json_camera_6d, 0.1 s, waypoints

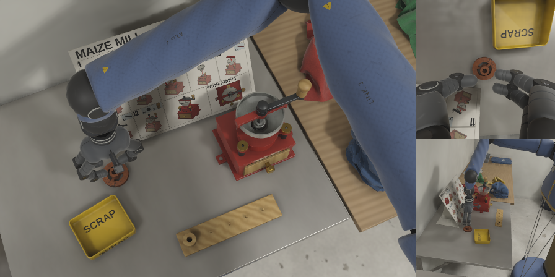R -237 67 1223, -7 43 90, -90 36 -24, 30, tips 0 -27 158, 15 26 160, -15 25 160. Base. Camera 1213, -1 -40 -92
{"arm": {"position": [-0.237, 0.067, 1.223], "rotation": [0.426, 0.828, -0.365, -0.902, 0.357, -0.242], "gripper": 0.030, "thumb": [0.000, -0.027, 0.158], "index": [0.015, 0.026, 0.160], "middle": [-0.015, 0.025, 0.160]}, "base": [0.000, 0.000, 0.000]}

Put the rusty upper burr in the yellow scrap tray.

{"arm": {"position": [-0.235, 0.084, 1.261], "rotation": [0.426, 0.828, -0.365, -0.902, 0.357, -0.242], "gripper": 0.030, "thumb": [0.000, -0.027, 0.158], "index": [0.015, 0.026, 0.160], "middle": [-0.015, 0.025, 0.160]}, "base": [0.000, 0.000, -0.001]}
